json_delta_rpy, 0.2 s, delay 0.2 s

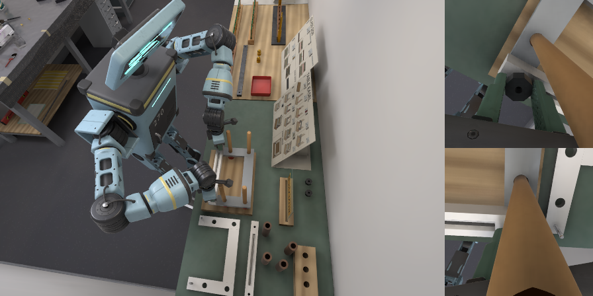R 434 -286 141, 0 0 -100, 49 -87 0, 31. L 381 -41 141, 0 0 -100, 50 -87 1, 31. Base. Camera 678 -568 1084, -25 46 -85, 94 34 -9

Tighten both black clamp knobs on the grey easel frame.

{"right": {"grip": 0.00}, "left": {"position": {"x": -0.8, "y": 0.1, "z": -0.1}, "rotation": {"roll": 0.1, "pitch": 0.2, "yaw": -7.5}, "grip": 0.00}}
